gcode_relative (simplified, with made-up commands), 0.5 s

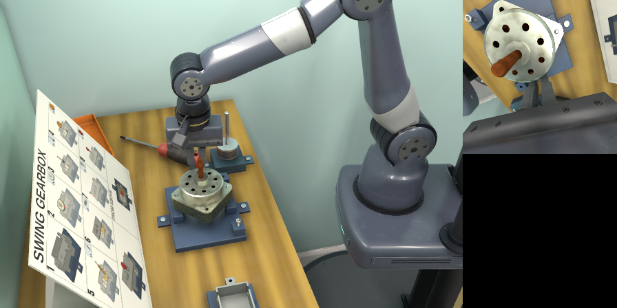R 502 66 84, -1 -1 -100, 100 7 -1, 10. Base. Camera 417 885 791, 1 -77 -63, -100 0 -1

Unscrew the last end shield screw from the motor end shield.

G91 G1 X2.0 Y0.4 Z0.4 A0.4 B0.1 C21.0 S24.6
